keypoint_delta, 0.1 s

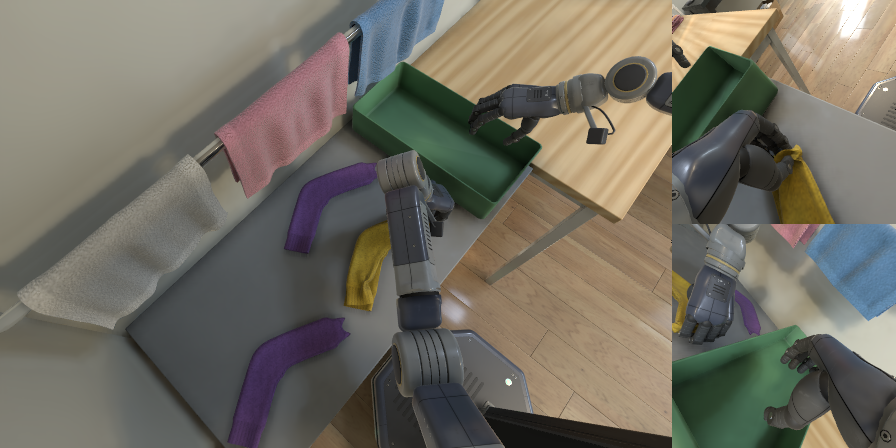R 313 641 480, -25 97 6, -94 -26 24, 64, tips 15 7 124, 21 86 125, 4 86 125, -13 87 122, -27 89 109. L 180 757 324, -13 98 -12, -92 -17 -36, 2, tips 16 -43 120, 21 -58 123, 4 -61 124, -13 -60 122, -27 -62 110. Camera 775, -2 92 40, 100 3 0

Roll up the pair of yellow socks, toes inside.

R500500500496499501504501499t500500500i500500500m500499500r500500500l500500500 L500500500503501501495499498t500496499i500504499m500502500r500502500l500502500
